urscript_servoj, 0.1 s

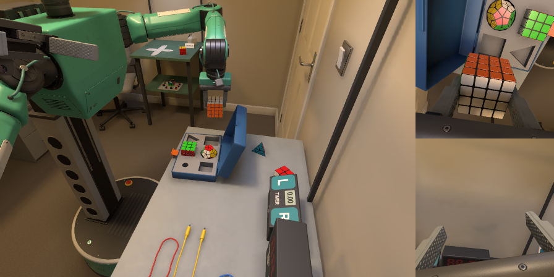R joints 31 60 32 142 -124 90 10, 439 -440 582, 100 -6 -7, -3 -93 36, 110. L joints 95 30 -96 109 -87 93 -3, 519 105 222, -2 13 -99, -99 -16 0, 60. Torso joints 648. Base. Camera 680 -664 660, -19 77 -61, 97 23 -1
servoj([0.5487, 1.0498, 0.5672, 2.4751, -2.1556, 1.5716, 0.1800]) # right
rq_move(0) # right
servoj([1.6585, 0.5319, -1.6710, 1.8980, -1.5254, 1.6235, -0.0537]) # left
rq_move(116) # left
set_torso([0.648])
set_base([0.000, 0.000, 0.0000])

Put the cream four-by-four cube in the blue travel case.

servoj([1.5830, 0.5314, -1.7207, 1.9196, -1.6197, 1.5641, -0.0689]) # left
rq_move(128) # left
set_base([0.000, 0.000, -0.0004])
